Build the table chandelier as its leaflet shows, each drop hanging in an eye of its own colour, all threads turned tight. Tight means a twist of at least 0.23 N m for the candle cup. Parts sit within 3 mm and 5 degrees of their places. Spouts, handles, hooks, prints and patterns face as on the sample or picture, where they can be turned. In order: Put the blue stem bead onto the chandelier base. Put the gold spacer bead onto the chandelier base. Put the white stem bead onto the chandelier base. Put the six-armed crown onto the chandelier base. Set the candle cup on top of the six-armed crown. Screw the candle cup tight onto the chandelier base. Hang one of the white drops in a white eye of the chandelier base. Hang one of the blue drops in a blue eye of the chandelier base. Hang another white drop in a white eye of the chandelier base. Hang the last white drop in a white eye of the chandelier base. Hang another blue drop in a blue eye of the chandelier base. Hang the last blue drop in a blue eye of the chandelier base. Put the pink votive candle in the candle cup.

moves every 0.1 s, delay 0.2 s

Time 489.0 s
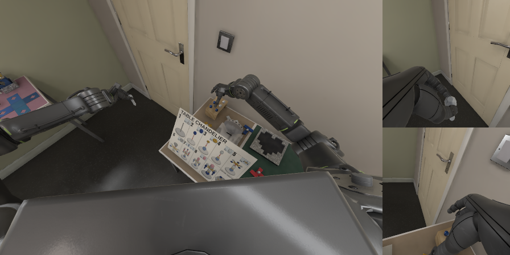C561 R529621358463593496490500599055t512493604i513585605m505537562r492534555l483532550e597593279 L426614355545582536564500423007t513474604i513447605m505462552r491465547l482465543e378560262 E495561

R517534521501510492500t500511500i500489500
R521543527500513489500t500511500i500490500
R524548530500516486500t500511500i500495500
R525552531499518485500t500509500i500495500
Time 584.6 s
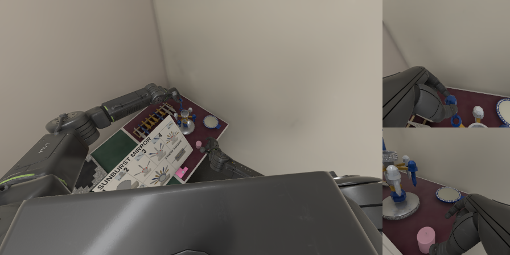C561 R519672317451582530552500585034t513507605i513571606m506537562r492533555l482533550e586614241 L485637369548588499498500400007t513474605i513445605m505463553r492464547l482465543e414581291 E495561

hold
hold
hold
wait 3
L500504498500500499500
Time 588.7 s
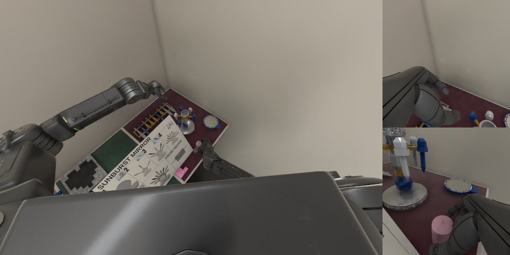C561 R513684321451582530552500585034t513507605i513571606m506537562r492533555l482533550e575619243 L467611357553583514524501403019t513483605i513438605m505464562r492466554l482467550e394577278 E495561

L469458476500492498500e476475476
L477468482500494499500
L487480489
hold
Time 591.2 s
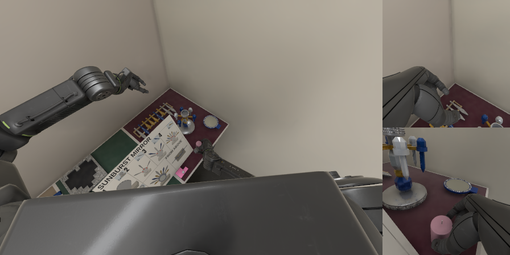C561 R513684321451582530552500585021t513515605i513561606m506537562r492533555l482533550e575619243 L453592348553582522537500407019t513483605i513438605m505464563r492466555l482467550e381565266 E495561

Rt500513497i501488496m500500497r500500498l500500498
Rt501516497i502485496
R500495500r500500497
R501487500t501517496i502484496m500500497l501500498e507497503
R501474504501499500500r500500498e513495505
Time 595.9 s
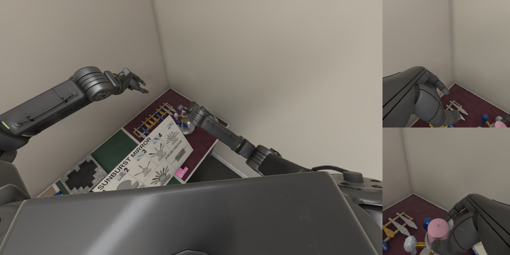C561 R494643355448582526544500590025t512513605i512563606m506538552r492535547l482535543e567612275 L453592347553582521537500407019t513483605i513438605m505464563r492466555l482467550e381565266 E495561

R534461483m500500505l500500502
R527469486r500500502l500500501
R517481491r500500502l500500501
Rl501499502
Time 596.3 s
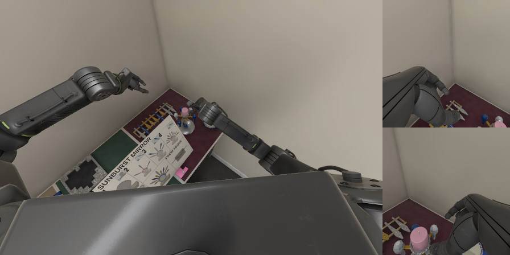C561 R505629350448582526545500589032t512508605i512570606m506537560r492533553l482533548e577610273 L453592347553582521537500407019t513483605i513438605m505464563r492466555l482467550e381565266 E495561

Rl501500501
Rl501500501
hold
hold
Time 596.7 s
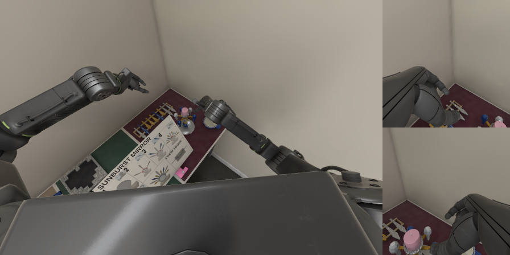C561 R509624348448582526544500590033t512508605i512570606m506537562r492533555l482533550e581608273 L453592347553582521537500407019t513483605i513438605m505464563r492466555l482467550e381565266 E495561

hold
hold
hold
hold
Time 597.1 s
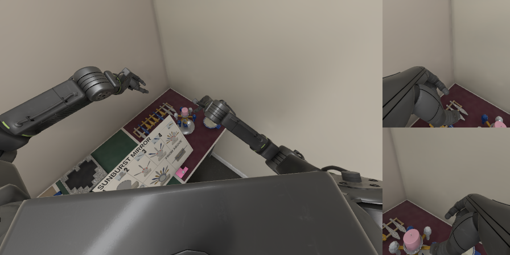C561 R509624348448582526544500590033t512508605i512570606m506537562r492533555l483533550e581608273 L453592347553582522537500407019t513483605i513438605m505464563r492466555l482467550e381565266 E495561

hold
hold
hold
hold
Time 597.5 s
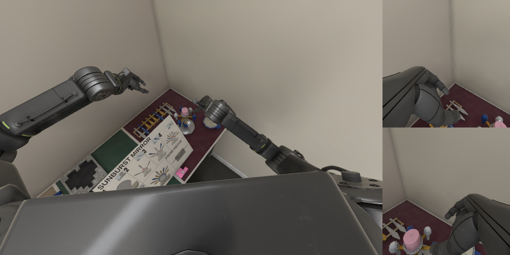C561 R509624348448582526544500590033t512508605i512570606m506537562r492533555l483533550e581608273 L453592347553582522537500407019t513483605i513438605m505464563r492466555l482467550e381565266 E495561

done
